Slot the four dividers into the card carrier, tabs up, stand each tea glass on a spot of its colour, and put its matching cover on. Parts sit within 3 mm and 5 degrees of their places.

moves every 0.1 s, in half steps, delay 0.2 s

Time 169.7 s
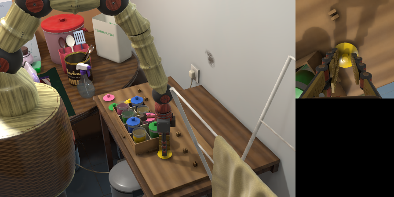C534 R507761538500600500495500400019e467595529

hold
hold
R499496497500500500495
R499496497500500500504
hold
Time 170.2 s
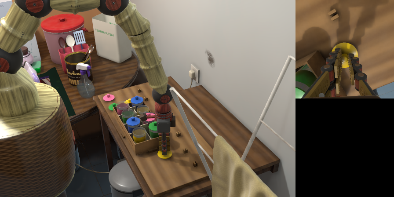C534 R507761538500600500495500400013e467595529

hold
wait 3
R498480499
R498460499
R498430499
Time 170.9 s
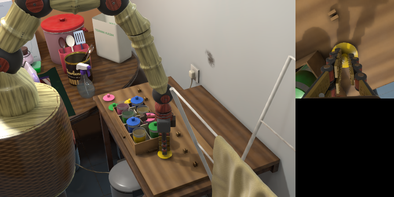C534 R507759538500600500495500400013e466594529

R490410501
R472392512
R448390526
R424410540
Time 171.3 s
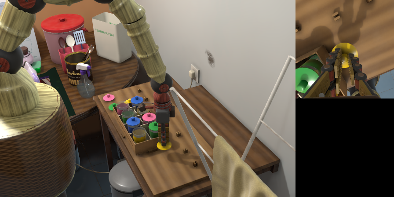C534 R505744539501600500495501400013e459580529

R409438547
R409470547
R424492540
R447510525
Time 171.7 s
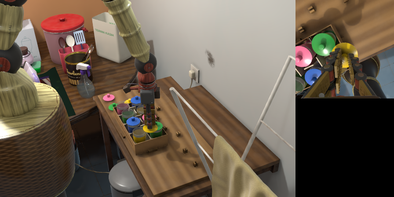C534 R487730549501600500495500400013e446566534

R468516512
R485510503
hold
hold
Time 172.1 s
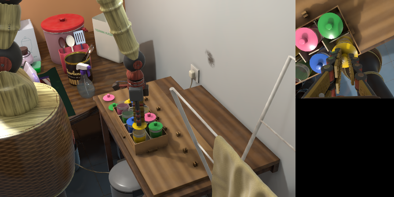C534 R481733552500600500495500400013e444566537

hold
hold
R498510499
R498522499
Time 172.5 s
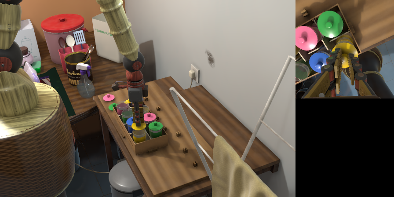C534 R481733552500600500495500400013e444566537

R497530498
R499526497
R499518497
R499510497501500498510
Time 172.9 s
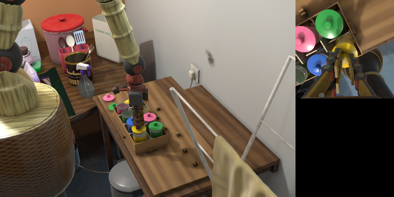C534 R481739552500600500495500400013e447571538

hold
hold
hold
hold
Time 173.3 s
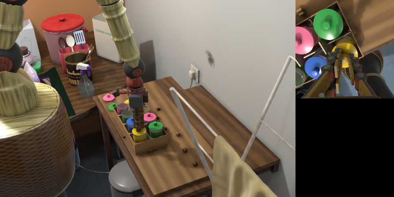C534 R481740552500600500495500400013e448572538

R499498497
hold
hold
hold
hold
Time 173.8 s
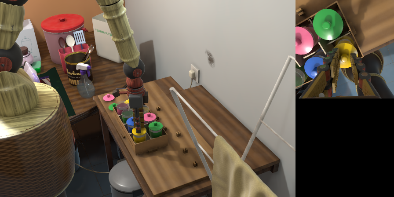C534 R481740552500600500495500400023e448572538

R498482499
R497464501500500500506
R494446510
R485442526
R472450558
R460464586
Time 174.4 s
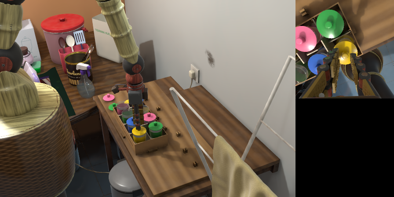C534 R480731554501600500495500400023e442565538

R451480606
R448492615
R446502619
R445510616
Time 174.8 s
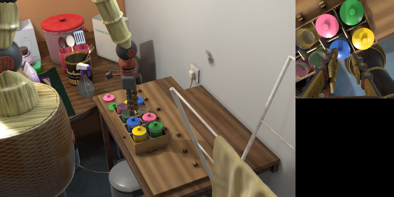C534 R472727571501600500495500400029e434562550

R446516614502502501500
R446522614
R448528615
R447534613
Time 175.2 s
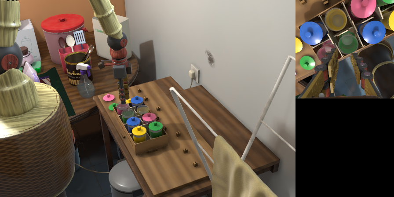C534 R460730598501600499495499400029e428567565

R449542605
R454546596503502502500
R463550576
R475548555
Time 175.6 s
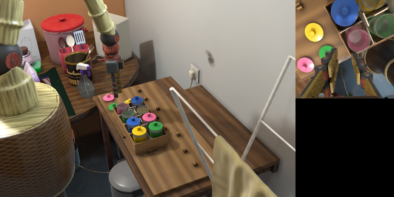C534 R450738620500600499494499400029e422576579

R483542530
R492530514
R496514502
R499504497
